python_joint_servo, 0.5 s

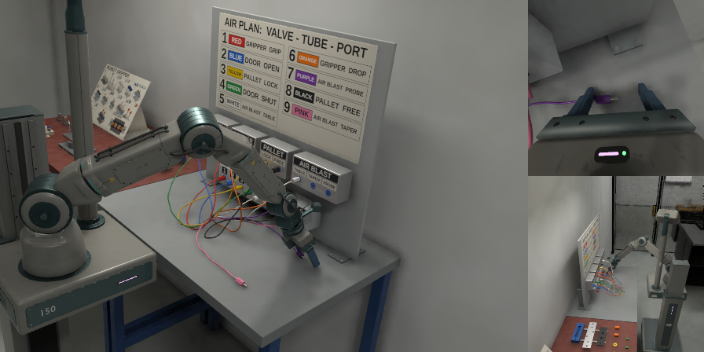R joints -58 57 16 83 -38 13 23, 313 656 867, 14 48 -87, 96 -26 1, 80. Torso joints 573. Base. Camera 1134 -385 1686, -65 65 -40, 68 73 8
arm.servo_j([-1.005, 1.003, 0.281, 1.457, -0.666, 0.224, 0.408])
arm.gripper.move(0.080)
torso.move(0.573)
base.move(0.000, 0.000, 0.000)

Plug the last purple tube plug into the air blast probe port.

arm.servo_j([-1.010, 0.916, 0.206, 1.640, -0.670, 0.103, 0.438])
